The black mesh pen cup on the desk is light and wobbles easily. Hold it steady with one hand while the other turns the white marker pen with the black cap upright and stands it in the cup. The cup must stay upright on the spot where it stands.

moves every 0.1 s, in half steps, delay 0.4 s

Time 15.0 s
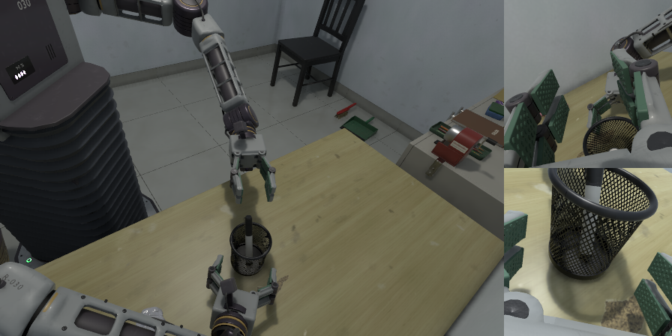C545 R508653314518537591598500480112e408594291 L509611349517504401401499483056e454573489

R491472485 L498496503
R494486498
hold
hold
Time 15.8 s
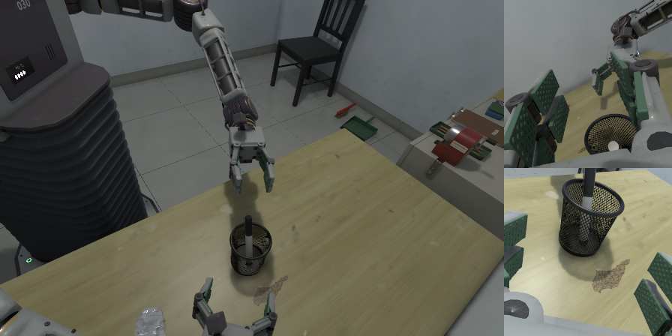C545 R506643303518537591598500480112e406589287 L509611350516504401401499484056e454572490

hold
hold
hold
hold
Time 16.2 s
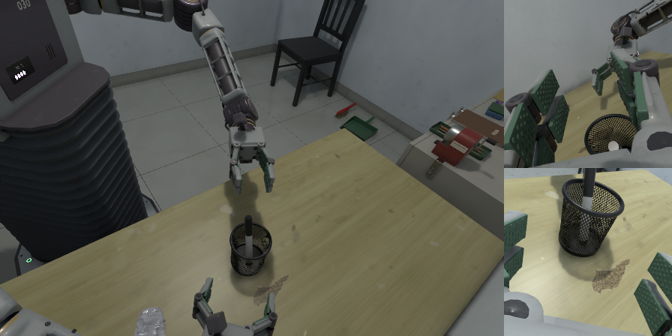C545 R506643303518537591598500481112e406589287 L509611350516504401401499484056e454572490

hold
hold
hold
hold
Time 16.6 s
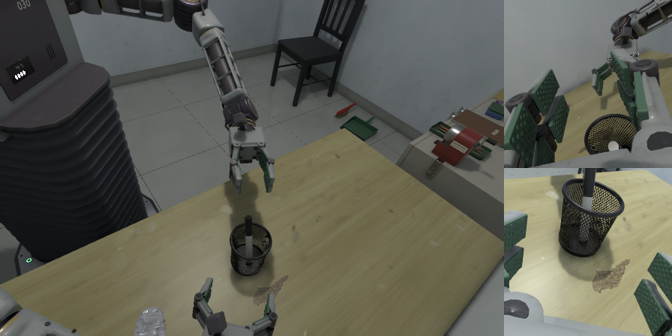C545 R506643303518537591598500481112e406589287 L509611350516504401401499484056e454572490

done
